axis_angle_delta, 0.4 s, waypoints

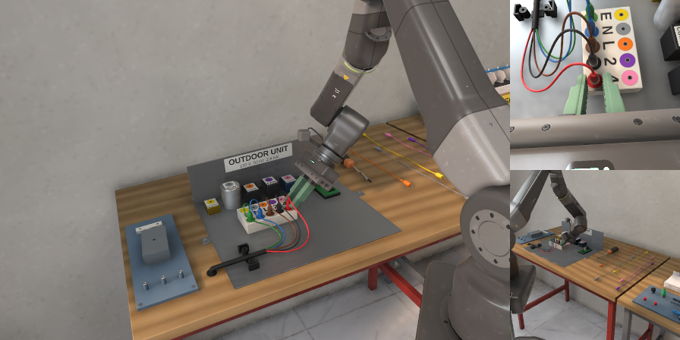R 484 -240 827, 48 53 -71, 74 -67 0, 19. Base. Camera 167 496 1333, 43 -78 -46, -89 -44 -10

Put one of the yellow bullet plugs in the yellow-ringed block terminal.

position: -2.6 -3.8 6.2; rotation: 0.28 0.47 -0.84 23.7
base: 0.0 0.0 0.0
